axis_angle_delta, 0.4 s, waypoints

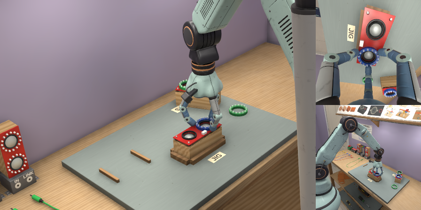R 451 -155 952, 0 -1 -100, 95 -31 1, 52, tips 0 -34 146, 30 17 146, -30 17 146. Base. Camera -293 697 1628, 65 -59 -48, -71 -70 -8

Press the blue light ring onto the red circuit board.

position: 0.0 -0.1 0.8; rotation: -0.17 -0.98 0.04 1.0; gripper: 5.5; thumb: 0.0 -0.2 0.0; index: 0.2 0.0 0.0; middle: 0.0 0.0 0.0
base: 0.0 0.0 0.0
